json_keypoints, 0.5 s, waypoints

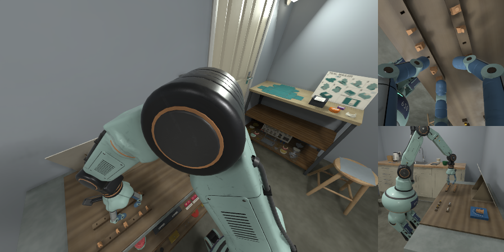R 348 212 89, 0 -1 -100, 60 -80 1, 40, tips 0 -28 147, 24 14 147, -24 14 147. Base. Camera 41 154 650, 60 -51 -61, -64 -77 0
{"arm": {"points": [347.9, 214.0, 209.4, 330.0, 236.4, 89.0, 366.2, 188.3, 89.7], "thumb": [0.0, -28.0, 146.9], "index": [24.4, 14.2, 146.7], "middle": [-24.3, 14.3, 147.2]}, "base": [0.0, 0.0, 0.000]}

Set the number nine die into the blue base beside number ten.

{"arm": {"points": [313.3, 275.8, 181.0, 296.5, 301.5, 61.1, 327.3, 249.0, 61.0], "thumb": [0.0, -28.1, 146.9], "index": [24.8, 14.1, 146.7], "middle": [-24.9, 13.9, 147.1]}, "base": [-0.1, 0.1, 0.000]}
